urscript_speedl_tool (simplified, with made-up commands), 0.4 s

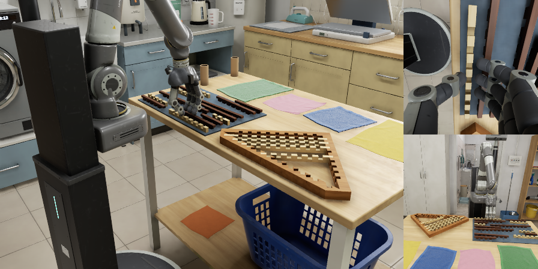R -74 552 1447, 6 100 4, 80 -7 60, 15, tips 0 -20 176, 30 18 178, 0 18 178, -30 18 178. Base. Camera 612, -1 42 91, 100 2 0

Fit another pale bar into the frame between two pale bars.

speedl(in_tool([0.002, -0.005, 0.027, 0.00, 0.00, 0.00]), a=5)
rq_move(230)
set_thumb([0.000, 0.000, 0.000])
set_index([0.000, 0.000, 0.000])
set_middle([0.000, 0.000, 0.000])
set_ring([0.000, 0.000, 0.000])
set_base([0.000, 0.000, 0.000])
